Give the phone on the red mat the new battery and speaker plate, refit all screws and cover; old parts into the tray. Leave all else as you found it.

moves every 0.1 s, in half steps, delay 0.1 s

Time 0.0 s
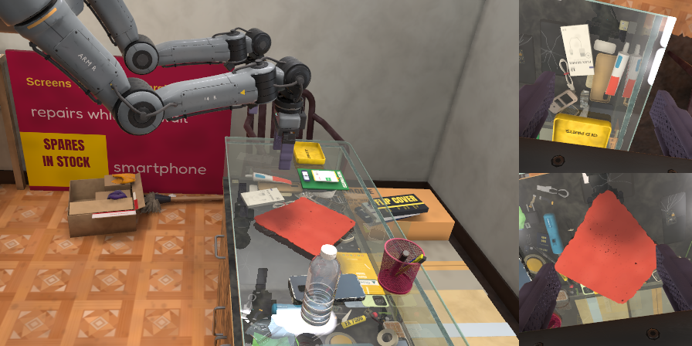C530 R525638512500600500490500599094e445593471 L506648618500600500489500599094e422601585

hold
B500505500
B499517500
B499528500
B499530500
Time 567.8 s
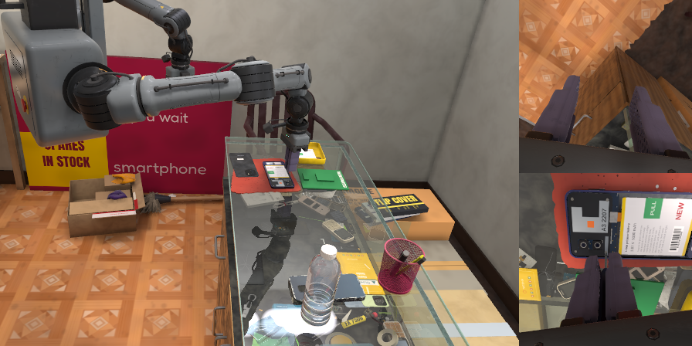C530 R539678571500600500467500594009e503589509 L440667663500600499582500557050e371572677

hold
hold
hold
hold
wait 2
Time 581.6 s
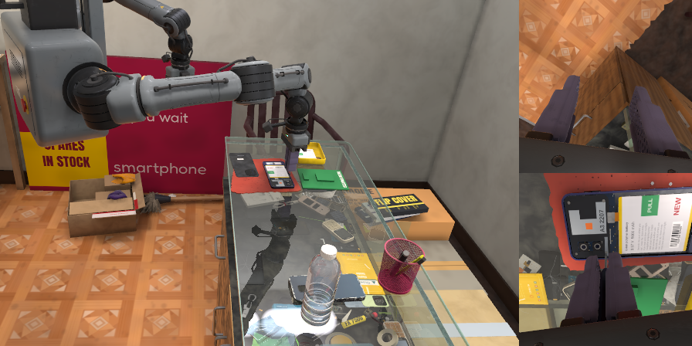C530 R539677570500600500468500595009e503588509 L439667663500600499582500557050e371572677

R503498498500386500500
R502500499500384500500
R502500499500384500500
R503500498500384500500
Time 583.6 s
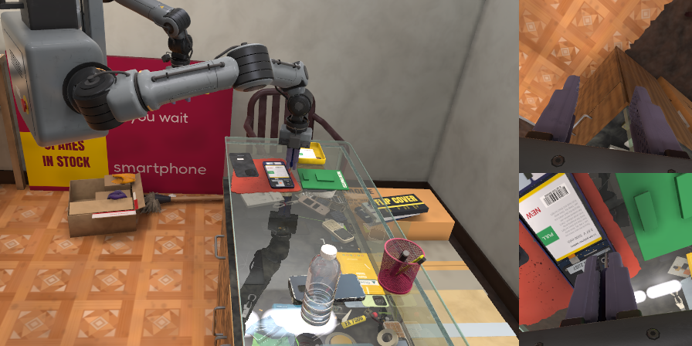C530 R540677572500600500600500499009e501581513 L440667663500600499582500557050e371572677

R496504498500384500500
R496502498500388500500
R500500500500428500500
R500504500500474500500
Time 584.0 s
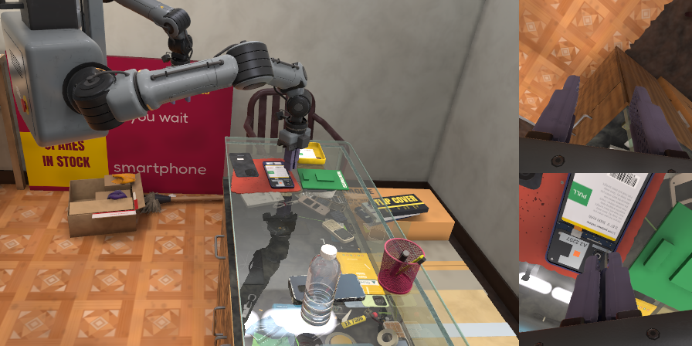C530 R539677571500600500565500576009e500579513 L439667663500600499582500557050e371572677

R500506500
R500506500500502500500
R500504500500520500500
R500504500500544500500
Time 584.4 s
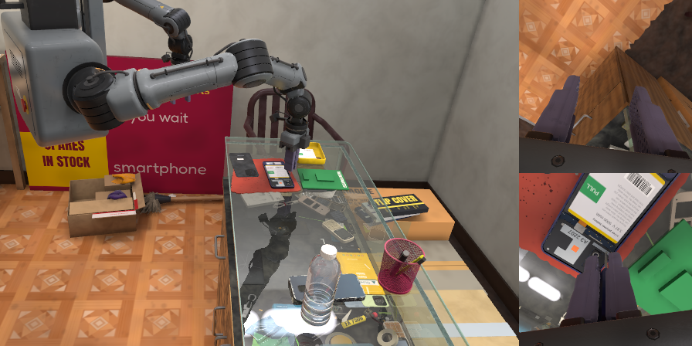C530 R539678571500600500556500583009e500579513 L440667663500600499582500557050e371572677

R500504500500566500500
R500504500500584500500
R502504499500600500500
R502504499500612500500
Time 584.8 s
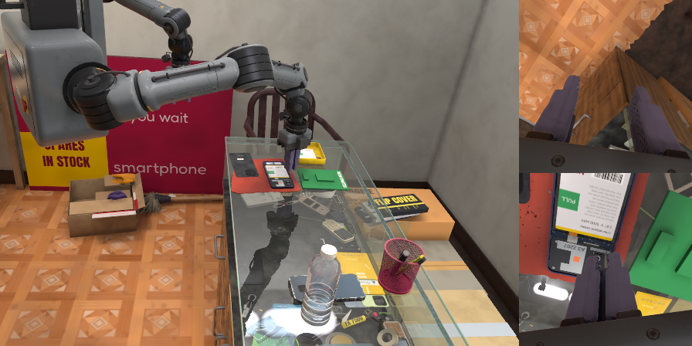C530 R539678571500600500587500549009e501582512 L440667663500600499582500557050e371572677

R502504499500618500500e506522494
R502504499500620500500
R503504498500620500500e503516498
R502504496501618502500e502508499
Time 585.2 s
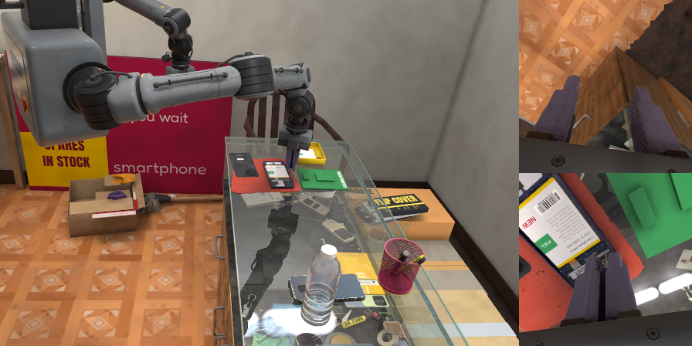C530 R540678572500600500594500465009e503587511 L440667663500600499582500557050e371572677

R502504496500620500500e500500500
R500504496500620500500
R500504496500620500500e502504499
R500504496498618501500
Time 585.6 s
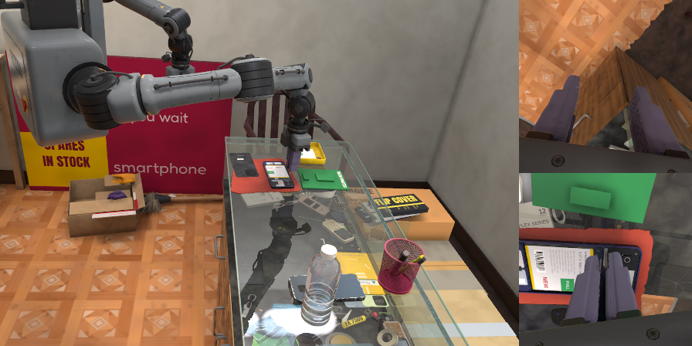C530 R541678571500600500541500409009e503589511 L440667663500600499582500557050e371572677

R498504497498618501500e500502500
R498504497500618500500
R498504497500618500500e501500497
R496504498498618501500e499498503
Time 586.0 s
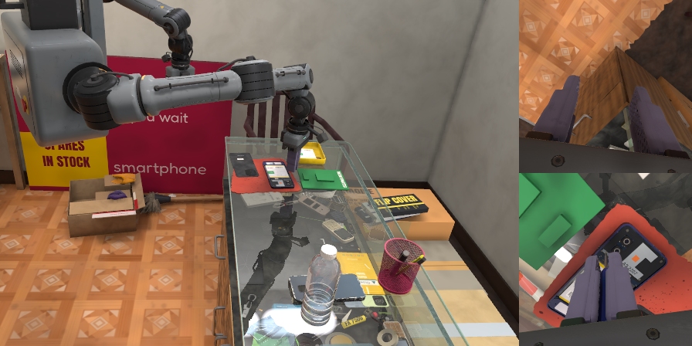C530 R541678570500600500444500417009e503589510 L440667663500600499582500557050e371572677

R496504498498618501500e500500500
R496504498500618500500e501500497
R495504498500618500500e501502497
R496504500500618500500e500500500
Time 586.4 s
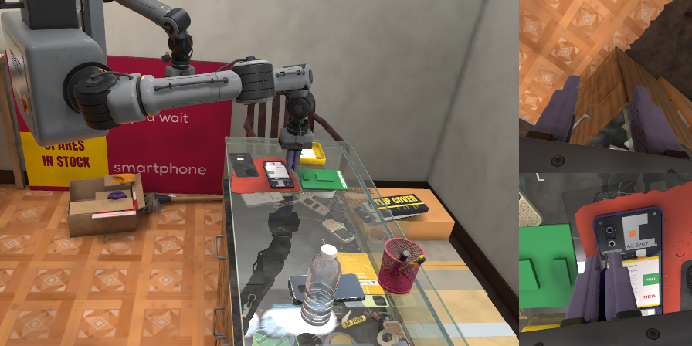C530 R540678570500600500400500492009e503588510 L440667663500600499582500557050e371572677

R496504500500618500500e501502497
R496504500500616500500e500500504
R498504501501608502500e499498503
R498504501501594502500e499498503
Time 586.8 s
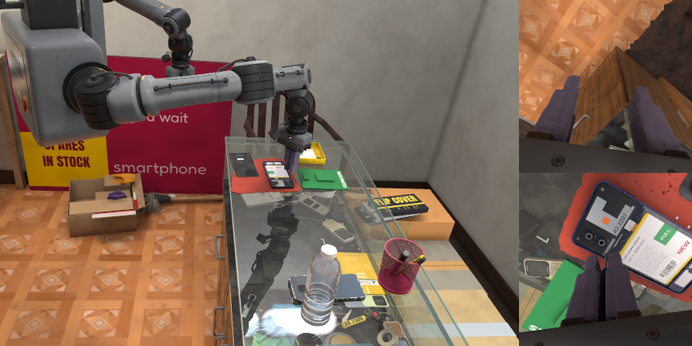C530 R539678570500600500431500573009e503588509 L440667663500600499582500557050e371572677

R498504501500558500500
hold
R497504499500504500500
hold
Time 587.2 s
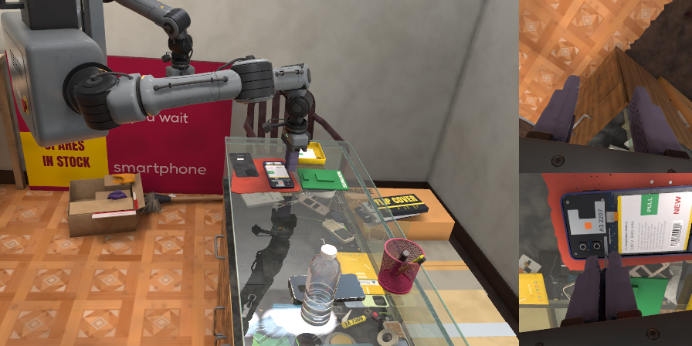C530 R539678571500600500470500595009e503588510 L440667663500600499582500557050e371572677

hold
hold
hold
R497492499499498503500
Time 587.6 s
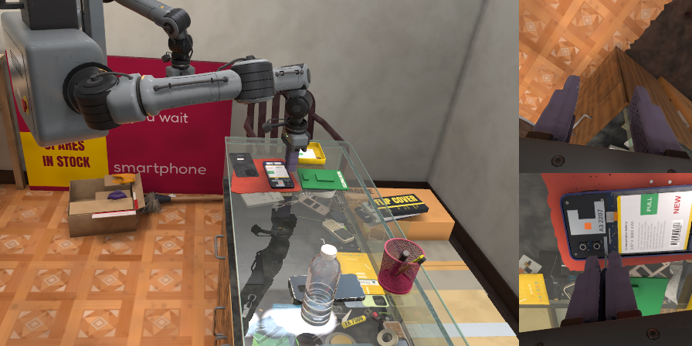C530 R539678571500600500471500596009e503588509 L440667663500600499582500557050e371572677

R496482500499488503500
R496482505500456500500
R494490506500422500500e494476501
R490498506500402500500e493474504
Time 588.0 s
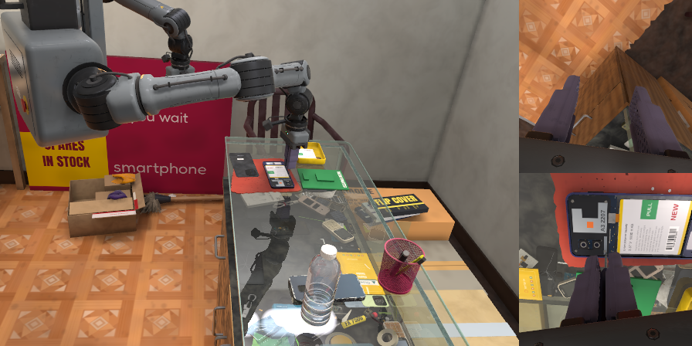C530 R538675571500600500456500590009e503586510 L440667663500600499582500557050e371572677

R488500507500392500500e492474507
R487500505500390500500e492476507
R488498507500390500500e493480504
R488500507500390500500e497490502
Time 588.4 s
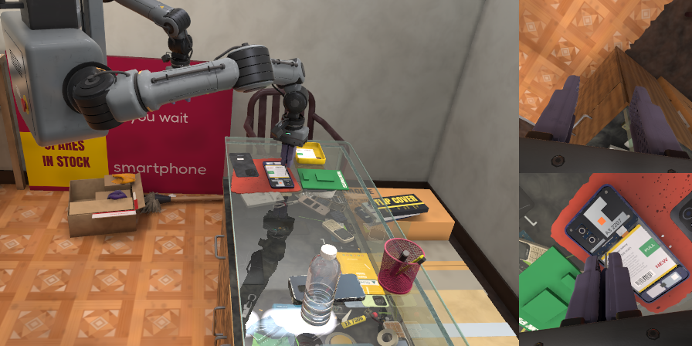C530 R536675572499600500405499531009e501581511 L440667663500600499582500557050e371572677

R486500508500390500500e499498498
R486500508500390500500e498498501
R487500505500388500500e500500500
R488500507500388500500e498494501
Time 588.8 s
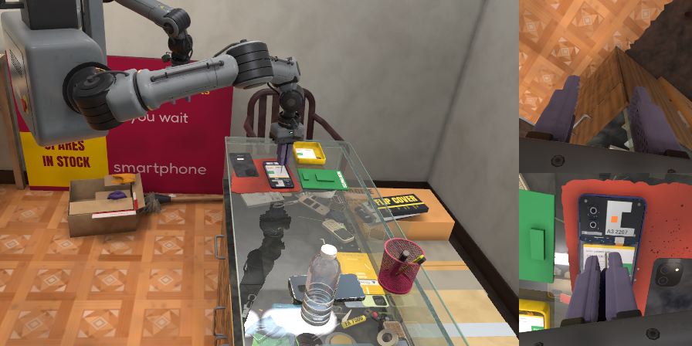C530 R533675574500600500409500459009e500579512 L440667663500600499582500557050e371572677

R488500507500390500500e498496501
R488500507500390500500e498496501
R487500505500390500500e500500500
R488498507500390500500e500500500
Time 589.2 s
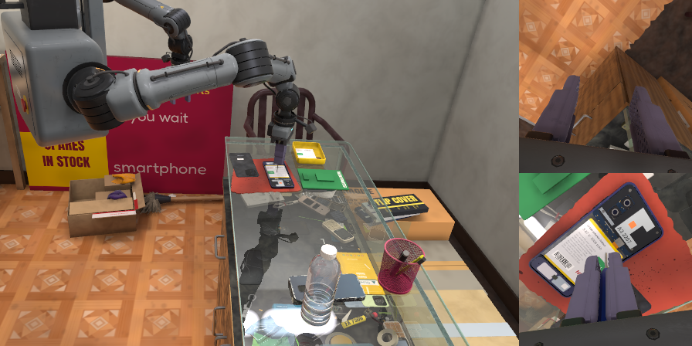C530 R530675575500600500482500402009e500578512 L439667663500600499582500557050e371572677

R488500507500390500500e498498501
R486500508501390502500e498496504
R486500508501388502500e499498503
R488498507500388500500e499496503
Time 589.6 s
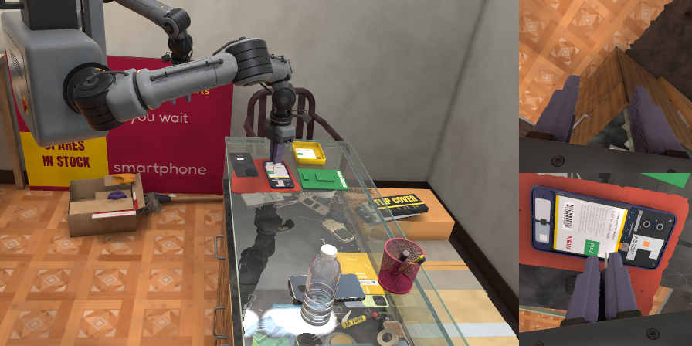C530 R528675577500600500553500415009e500578513 L440667663500600499582500557050e371572677

R488500507500390500500e498496504
R488500507500390500500e498498501
R485500506500390500500e499498503
R486500508500390500500e499498503
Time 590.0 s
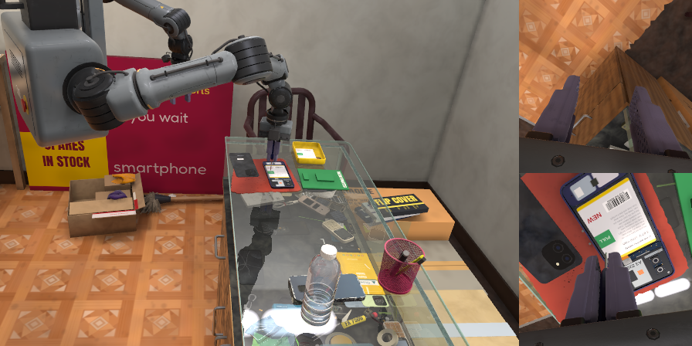C530 R524675578500600500600500495009e500577514 L439667663500600499582500557050e371572677

R488500507500390500500e498496504
R489500504500400500500e498496504
R491500505500416500500e500500500
R495500503500450500500e501504502
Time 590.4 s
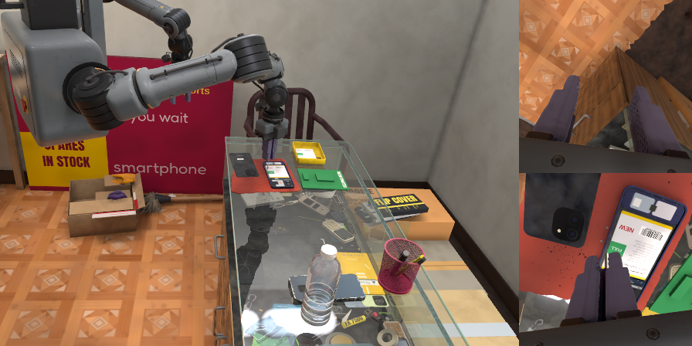C530 R521675580500600500572500569009e499577514 L440667663500600499582500557050e371572677

R498500501
hold
R500500500500500500500
R500500500
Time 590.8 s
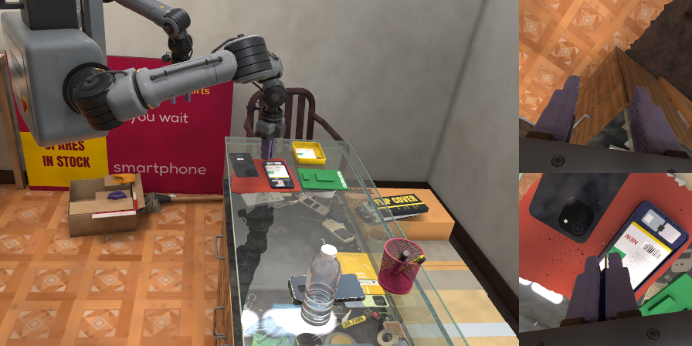C530 R521675580500600500555500583009e499577514 L440667663500600499582500557050e371572677

hold
R496508500
R491516500
R494518501
R498514501
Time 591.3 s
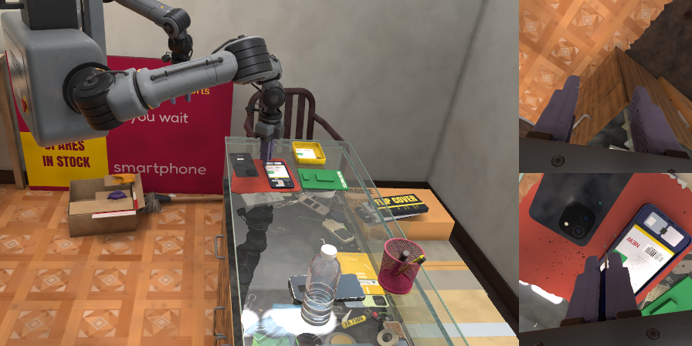C530 R520676580500600500555500583009e500578515 L440667663500600499582500557050e371572677

R500510500
R500508500
R500506500
R500504500
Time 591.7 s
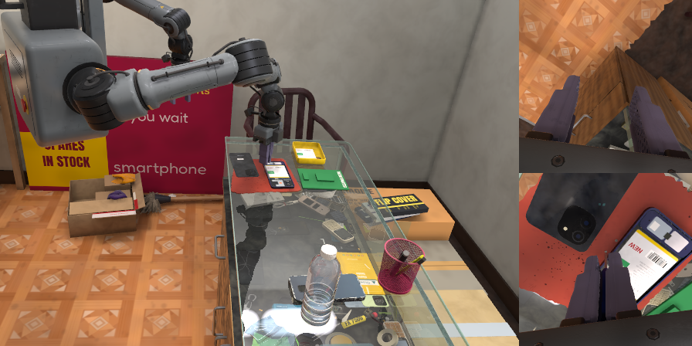C530 R519679580500600500555500583009e500579515 L440667663500600499582500557050e371572677

hold
R500502500
hold
hold
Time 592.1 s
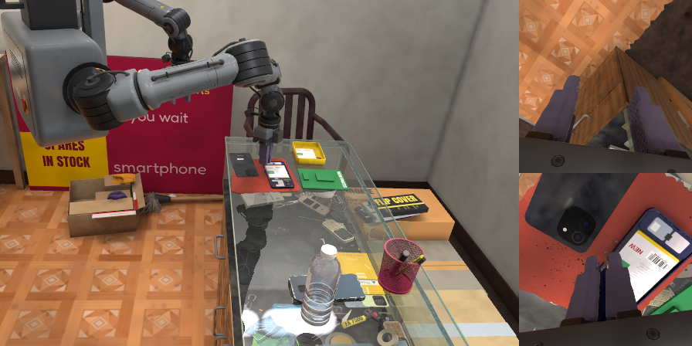C530 R519679580500600500555500583009e500580515 L440667663500600499582500557050e371572677

R500498500
R500494500
R500482500
R501474502
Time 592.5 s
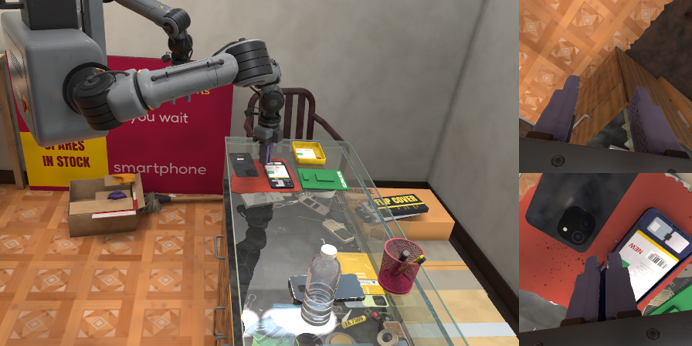C530 R519679580500600500555500583009e500579515 L439667663500600499582500557050e371572677

R513478515
R528488533
R543496552
R552500563
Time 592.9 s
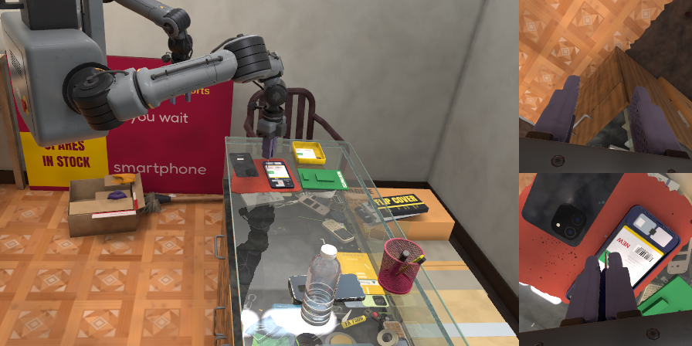C530 R523675584500600500555500583009e499578518 L440667663500600499582500557050e371572677

R548500560
R539500549
R523508528
R510514510
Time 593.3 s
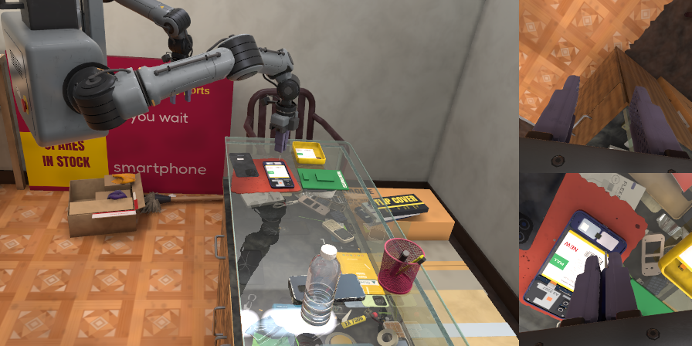C530 R532674595499600500555500583009e494583536 L440667663500600500582500557050e371572677

R503510501
R500504500
hold
hold
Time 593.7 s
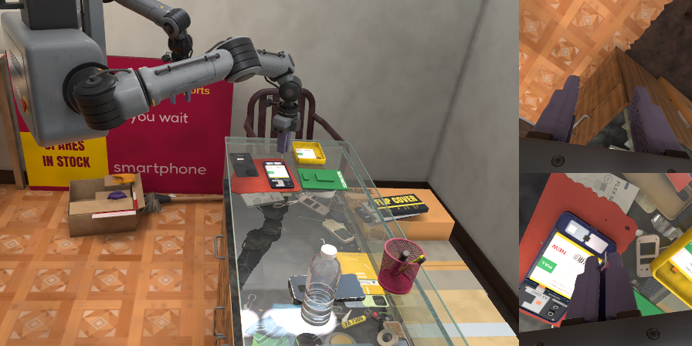C530 R534677598500600500555500583009e493585538 L440667663500600499582500557050e371572677

hold
hold
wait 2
R502502499
R502506499
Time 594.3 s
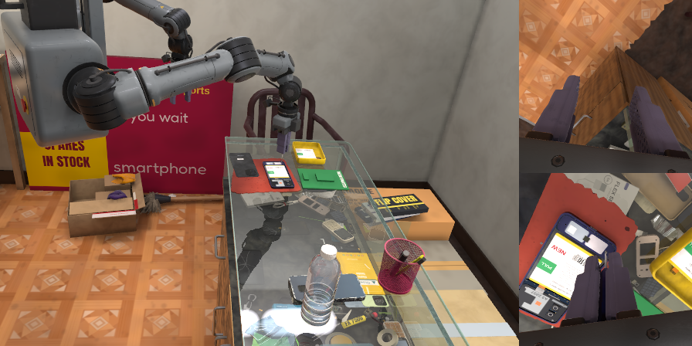C530 R534677598500600500555500583009e493585538 L440667663500600499582500557050e371572677

R500508500
R500506500
R500504500
hold
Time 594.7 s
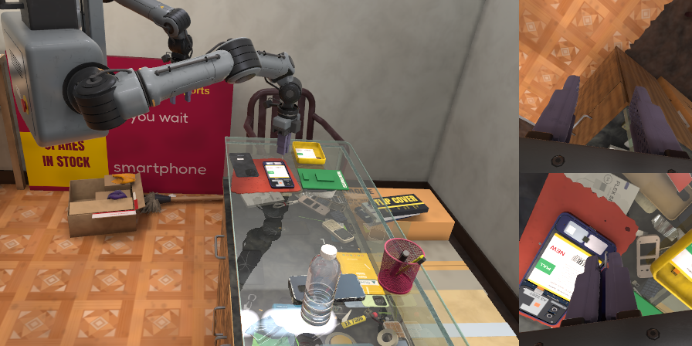C530 R534678598500600500555500583009e493585538 L440667663500600499582500557050e371572677

hold
hold
R500504500500520500500
R501504502500546500500
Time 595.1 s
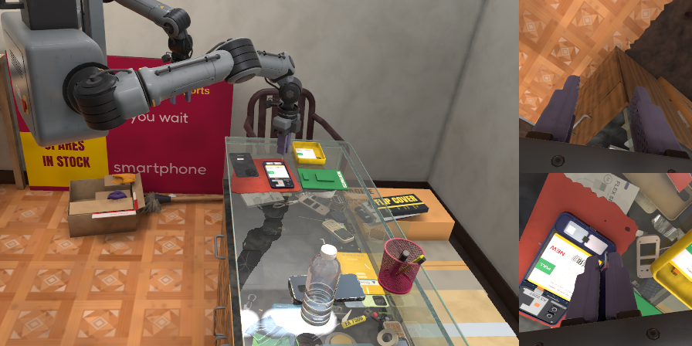C530 R534678598500600500555500583009e493585538 L440667663500600499582500557050e371572677

R501504502500568500500
R501504502500586500500
R502504499500602500500
R502504499500612500500
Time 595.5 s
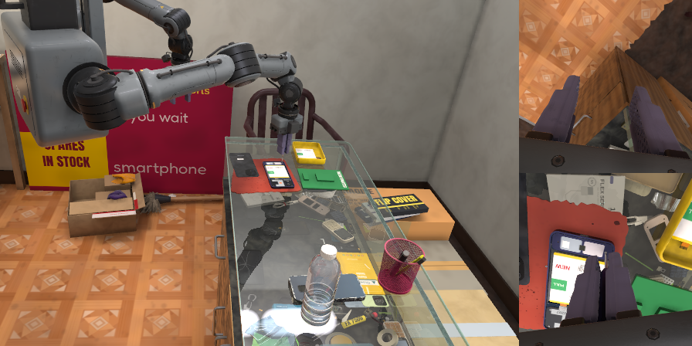C530 R535678598500600500588500548009e494589538 L440667663500600499582500557050e371572677

R502504499500618500500e503514498
R502504499500620500500e500500500
R501504497500618500500
R501504497500618500500e502508499
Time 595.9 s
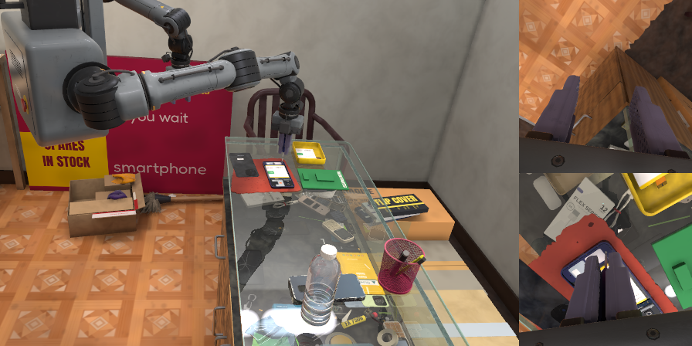C530 R535678598500600500593500463009e494591538 L440667663500600499582500557050e371572677

R501504497500618500500e502504496
R500504496500618500500e502500496
R500504496500618500500
R500504496498618501500e500504500
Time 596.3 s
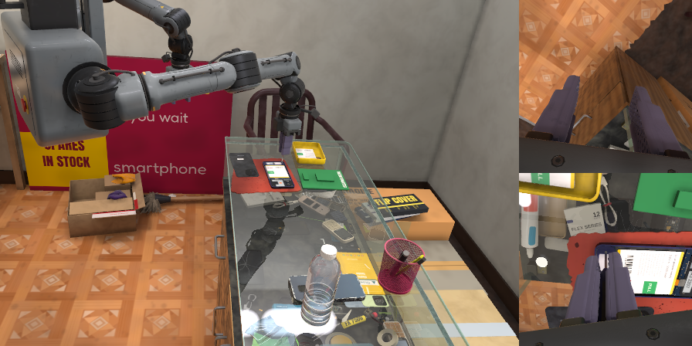C530 R536678597500600500529500404009e495592537 L440667663500600499582500557050e371572677

R498504497498618501500e498496501
R498504497500618500500e501494497
R498504497500614500500
R496504498500614500500e502504496
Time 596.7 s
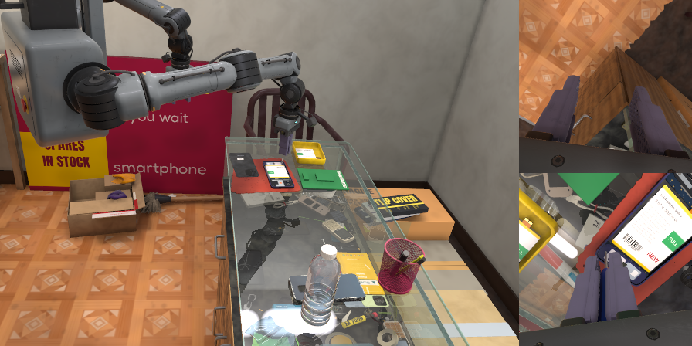C530 R536678597500600500452500412009e495592537 L440667663500600499582500557050e371572677

R496504498500614500500e501494497
R496504498500612500500
R497504499500612500500e502506499
R497504499501612502500e500498500
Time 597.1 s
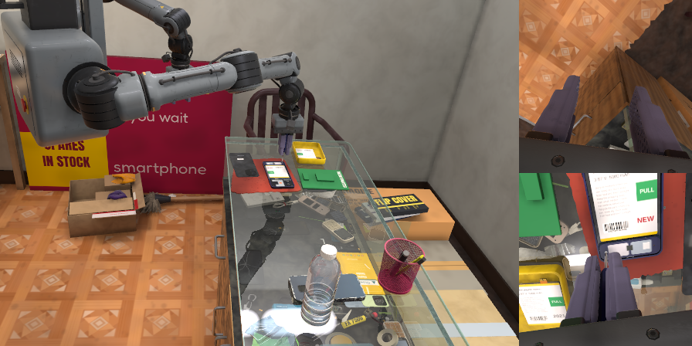C530 R535678596500600500401500490009e496592536 L440667663500600499582500557050e371572677

R496504500500614500500e500498500
R497504502500616500500e499500503
R497504502500610500500e498494504
R498504504500598500500e498498504
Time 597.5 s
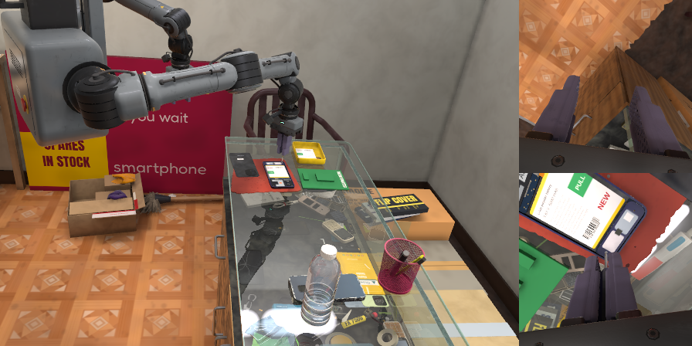C530 R534678597500600500421500561009e496592536 L440667663500600499582500557050e371572677

R499504503500566500500
R498504501501526502500
hold
hold
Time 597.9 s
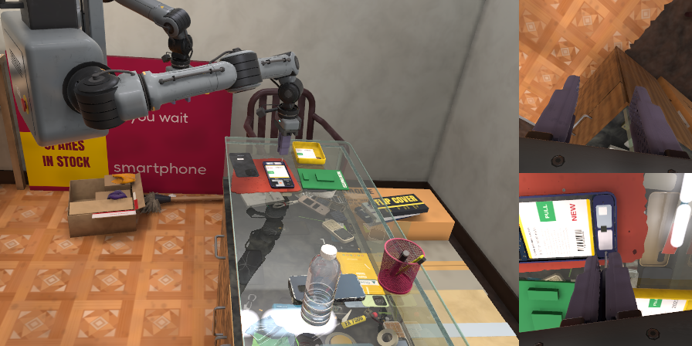C530 R534678597500600500470500595009e495592537 L440667663500600499582500557050e371572677

R500498500
R500492500500492500500
R500492500500450500500
R502496499500406500500
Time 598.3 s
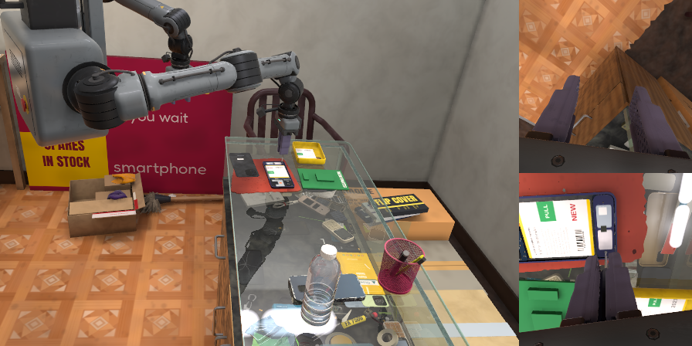C530 R534677597499600500468500595009e496591536 L439667663500600499582500557050e371572677

R502498499500386500500e492470502
R502498499500384500500
R503500498500384500500
R503500498502384499500
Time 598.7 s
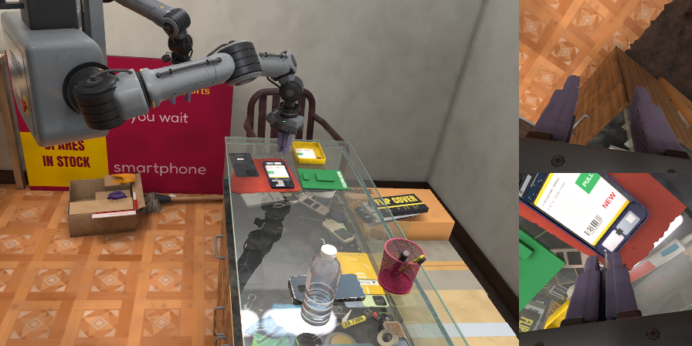C530 R534676597499600500410499543009e494586537 L440667663500600499582500557050e371572677

R503500501502386499500e497488502
R503500501500388500500e497494502
R503500501500388500500e498502505
R503498501500388500500e499502503
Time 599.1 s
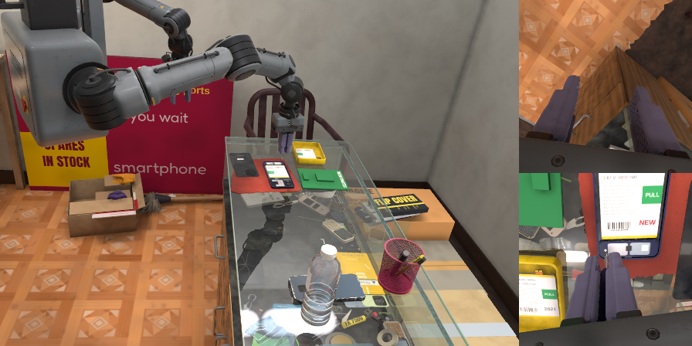C530 R535677597499600500409500458009e493583538 L440667663500600499582500557050e371572677

R501500502500390500500e499504503
R500500504500390500500e499506503
R500500504500388500500e501510502
R502500503500384500500e500504500
